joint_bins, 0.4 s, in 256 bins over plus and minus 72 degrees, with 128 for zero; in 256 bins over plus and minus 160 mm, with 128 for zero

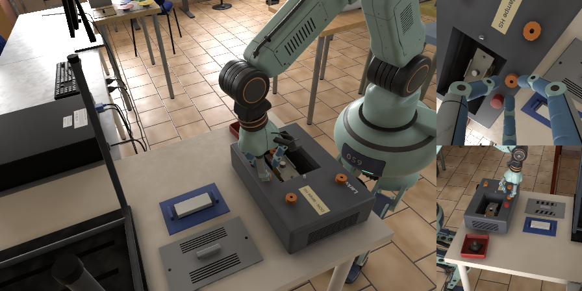R joints 11 18 94 5 69 7, 431 -77 146, -20 7 -98, 92 -34 -21, 30, tips 0 -23 146, 20 12 146, -19 12 146. Torso joints 138. Base. Camera 825 254 664, -46 -60 -65, -74 67 -9

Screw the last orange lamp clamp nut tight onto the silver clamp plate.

128 130 130 128 125 128 53 128 128 128 128 128 128 128 128 128 128 128 128 128
